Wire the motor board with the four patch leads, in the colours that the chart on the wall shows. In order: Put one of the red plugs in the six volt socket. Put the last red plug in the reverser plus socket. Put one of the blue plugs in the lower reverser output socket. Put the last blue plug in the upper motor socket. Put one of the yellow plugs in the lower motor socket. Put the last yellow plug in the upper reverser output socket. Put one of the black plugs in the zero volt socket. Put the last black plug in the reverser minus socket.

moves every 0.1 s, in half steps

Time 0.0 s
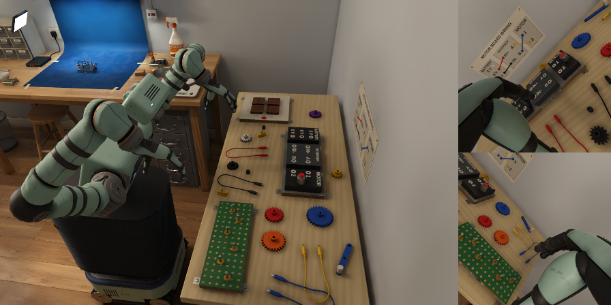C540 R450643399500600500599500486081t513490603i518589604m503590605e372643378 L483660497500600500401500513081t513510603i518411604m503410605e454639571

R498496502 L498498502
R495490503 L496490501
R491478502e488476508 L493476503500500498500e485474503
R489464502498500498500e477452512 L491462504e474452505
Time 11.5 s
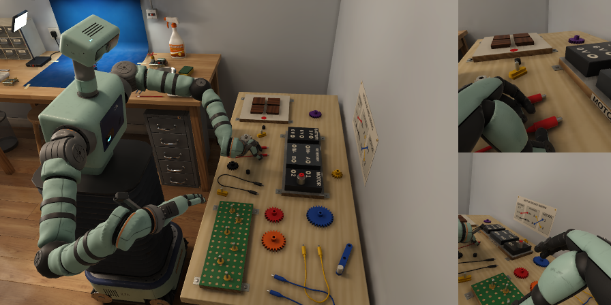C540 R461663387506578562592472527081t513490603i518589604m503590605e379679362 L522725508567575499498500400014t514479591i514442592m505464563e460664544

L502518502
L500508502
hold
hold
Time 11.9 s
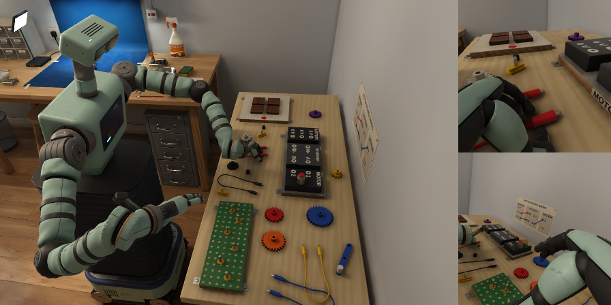C540 R460663387506578562592472527081t513490603i518589604m503590605e379679362 L522727508567574499498500400014t514479590i514442591m505464563e460666543

hold
Lt500495500i500505500
hold
hold
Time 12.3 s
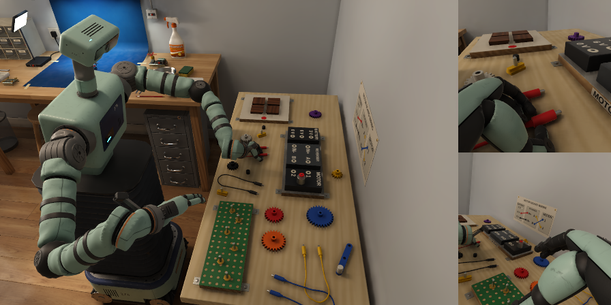C540 R461663387506578562592472527081t513490603i518589604m503590605e379679362 L522727508567574499498500400009t515476590i515446591m505464563e460666543

Li501505500
Li501505500
Lt500498500
Lt500498500i500505500
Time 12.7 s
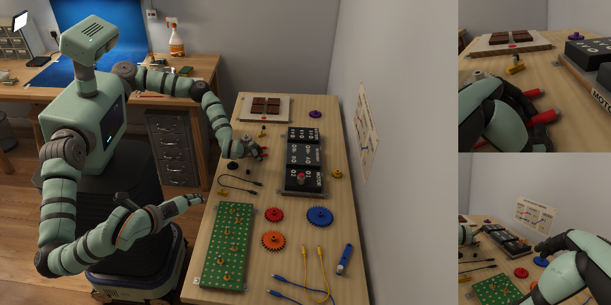C540 R461663387506578562592472527081t513490603i518589604m503590605e379679362 L522727508567574498498500400004t515474590i516451592m505464562e460666543

Lt500497500i500505500
Lt500501500i500501500
Lt500497498i501504498m500500499
Lt500494497i501506497m500500497
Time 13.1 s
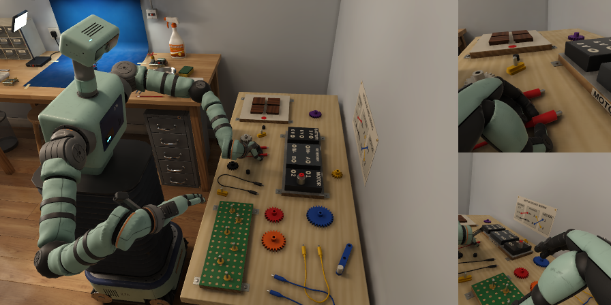C540 R461663387506578562592472527081t513490603i518589604m503590605e379679362 L522727508567574499498500400003t515473590i516452592m505464562e460666543

Lt500495498i501505498
L498498502t500497499i500503499m500500497
Lm500500497
hold
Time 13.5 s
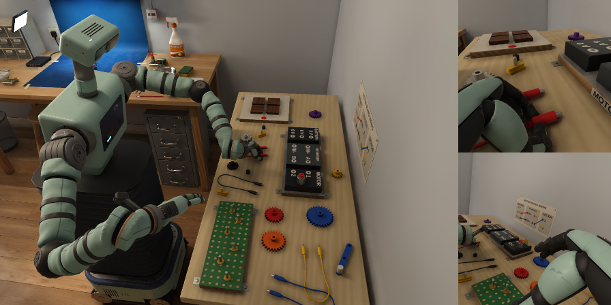C540 R461663387506578562592472527081t513490603i518589604m503590605e379679362 L522727508567574499498500400003t515473590i515453592m505463558e460666543

Lt500496498i501504498m500500497
Lt500495498
Lt500494498i501505497m500500497
Li501506497
Lt500493498m500500498
Lm500499498
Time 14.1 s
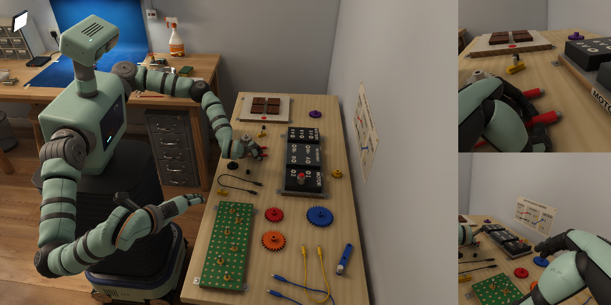C540 R461663387506578562592472527081t513490603i518589604m503590605e379679362 L522727508567574498498500400002t515473590i516453591m505463554e460666543

hold
hold
L500488502t501491496i502509495
L499472504t501489495i502510494
L499448506492498498500t501493497i501508496
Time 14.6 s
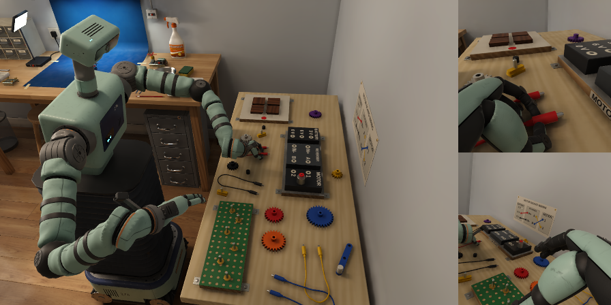C540 R461663387506578562592472527081t513490603i518589604m503590605e379679362 L522724508567574498498499400002t515472590i518453592m505462553e460665544

L496428509485496495500t501495498i499505497
L496416511479496494500
L497410514476496495500t501494497i500506496
L499406514475494495500t501492496i500507496
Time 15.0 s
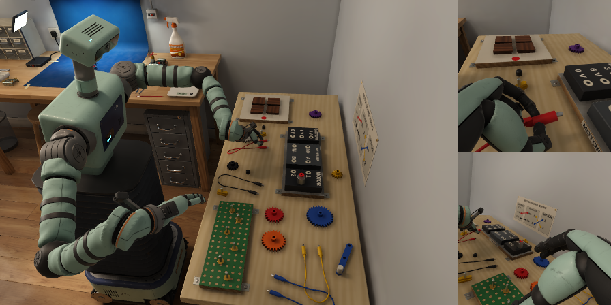C540 R461663387506578562592472527081t513490603i518589604m503590605e379679362 L522707509570571489501485401002t515472590i516453592m505462553e462654554

L501404515471492494500t502491496i501508496
L501400516469490494500t502490495i502509495
L499398516468490496500t502489495i502510494
L499398516468490498500
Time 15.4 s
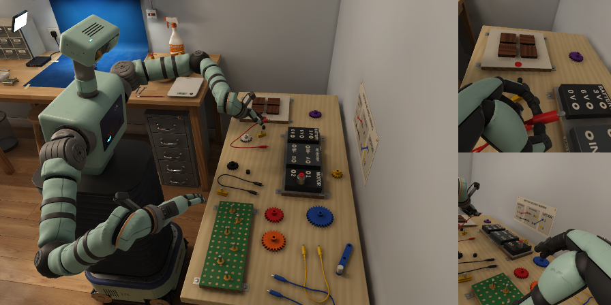C540 R461663387506578562592472527081t513490603i518589604m503590605e379679362 L523685512574564479506462408002t514472590i520454592m505462553e460642564

L499398516466488497500t502490495
L499398516466488497500t502494497i500506497
L499398516467488499500t501495498i500504498
L499398516469488500500t501494497i501505497
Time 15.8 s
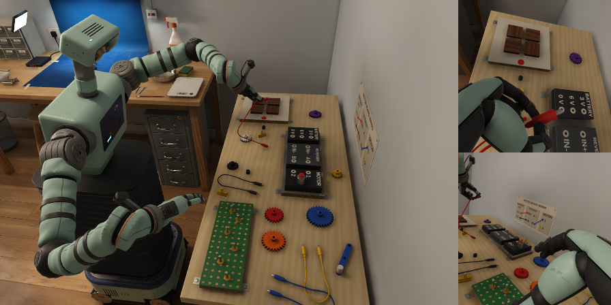C540 R461663387506578562592472527081t513490603i518589604m503590605e379679362 L523663515577556470513440421002t515472590i516453592m505462553e457632572

L499398516469488502500t501493497i501507497
L495402515467488501500t501492496i501508496
L489408516467486501500t501491496i501509495
L480414516469486504500t501490495i502510494
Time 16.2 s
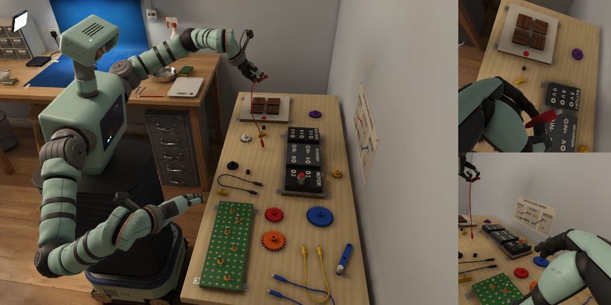C540 R461663387506578562592472527081t513490603i518589604m503590605e379679362 L522642518580549465521423440002t515472590i515453592m505462553e453624575

L474422517468486506500t501489495
L466432518468486508500
L458442516470488508500
L452464515476490505500t502490495
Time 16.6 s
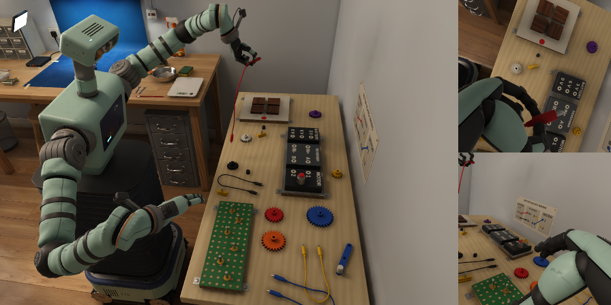C540 R461663387506578562592472527081t513490603i518589604m503590605e379679362 L515626521581544462530412463002t514472590i518453592m505462553e448617580

L452488513483492505500
L470498508i500510493
Lt503489494
L500498502500500502500t502492497i499507496
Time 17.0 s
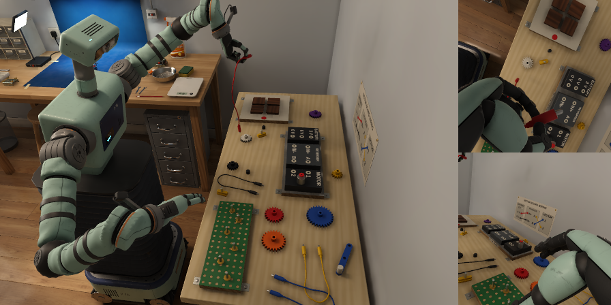C540 R460663387506578562592472527081t513490603i518589604m503590605e379679362 L508625522582543461533410471002t515472590i516454591m505462553e445616585

Lt502495498i501504498
L498498502i501504498
hold
hold
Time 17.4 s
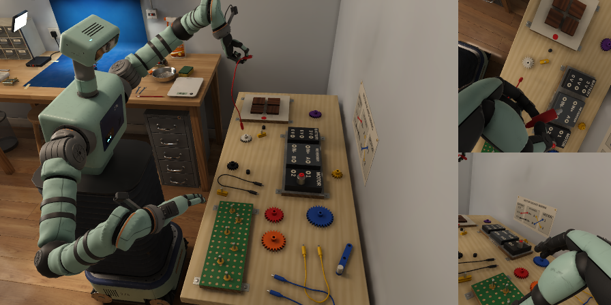C540 R461663387506578562592472527081t513490603i518589604m503590605e379679362 L509625522581543461534410471002t516472590i516453592m505462553e445616585

B502501500
B510506499
B520512498
B530517497
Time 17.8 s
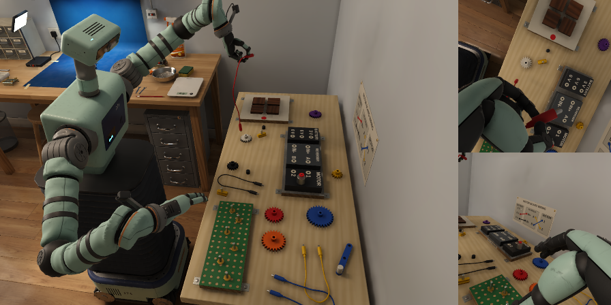C540 R464662388506578562592472526081t513490603i518589604m503590605e384679364 L512624523581543461533410471002t516472590i516453592m505462553e450616586

B539522497
B547526496
B552529495
B554530495
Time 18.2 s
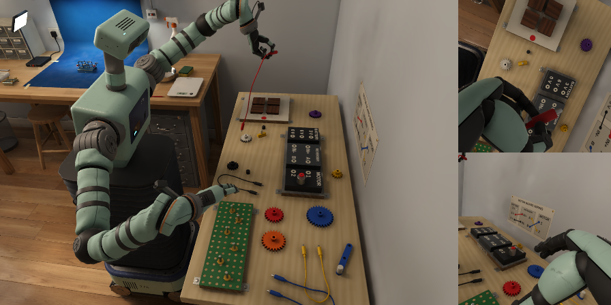C540 R485663396507578562593472525081t513490603i518589604m503590605e404679372 L535625530581543460534411471002t516472590i516453592m505462553e473617593

B554530495
B553530496
B550529496
B545525496
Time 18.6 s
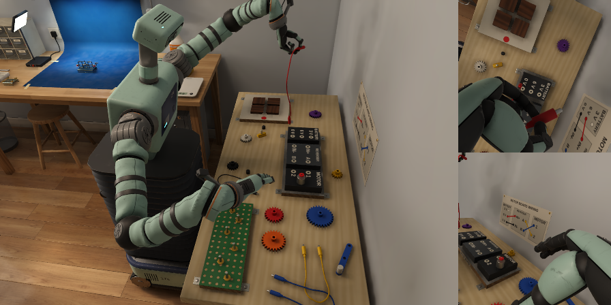C540 R509663404507578562593472524081t513490603i518589604m503590605e426679381 L561626537580544459533411470002t516472590i516453592m505462553e499616602

B538521497
B528516498
B518510498
hold
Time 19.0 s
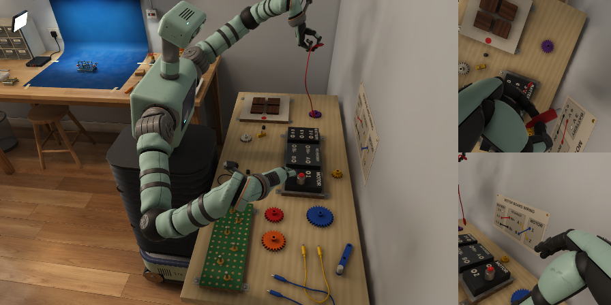C540 R523663409508578561593473523081t513490603i518589604m503590605e439679386 L576626542580544458533411470002t516472590i516453592m505462553e514616607

hold
hold
hold
Lt500495498
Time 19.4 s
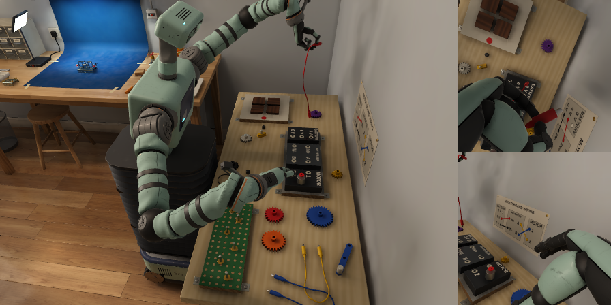C540 R521662408508578562593472523081t513490603i518589604m503590605e440679386 L574625541580543458533410470002t516472590i516453592m505462553e514616606

hold
hold
hold
hold
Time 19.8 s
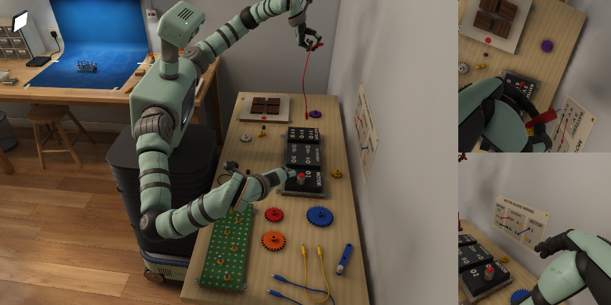C540 R522663408508578562593472523081t513490603i518589604m503590605e440679386 L575625541580543458533411470002t515472590i516453592m505462553e514616606

hold
hold
hold
hold
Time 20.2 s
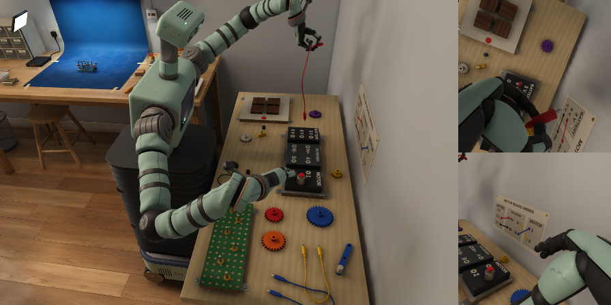C540 R522663408508578562593472523081t513490603i518589604m503590605e440679386 L575625541580543458533411470002t515472590i516453592m505462553e514616606

hold
hold
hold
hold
